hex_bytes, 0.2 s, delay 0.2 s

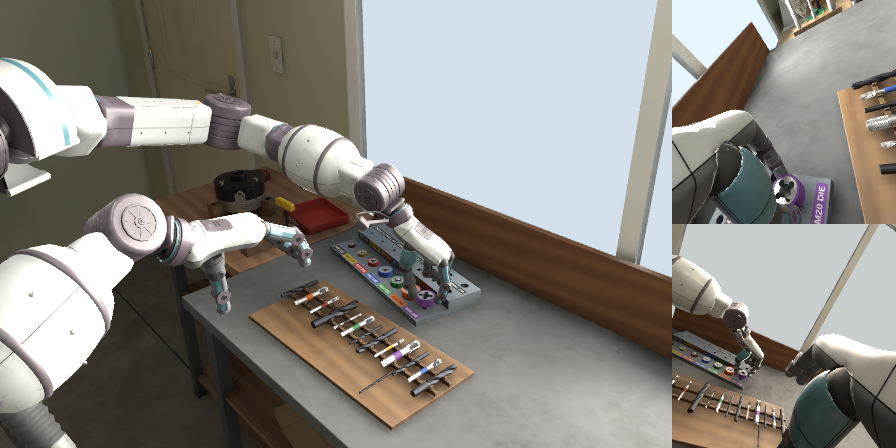R -145 508 857, 27 92 29, 83 -37 42, 119, tips 21 -14 152, 30 130 154, 6 130 154. L 158 739 1154, -1 100 1, -90 -1 43, 21, tips 21 -28 153, 23 -83 154, 9 -55 78. Base. Camera 790, -2 44 90, 100 5 0

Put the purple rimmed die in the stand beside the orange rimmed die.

800800800800800800000800800800800800800800800800802803836800800800F49800800800800800800800800800800800800
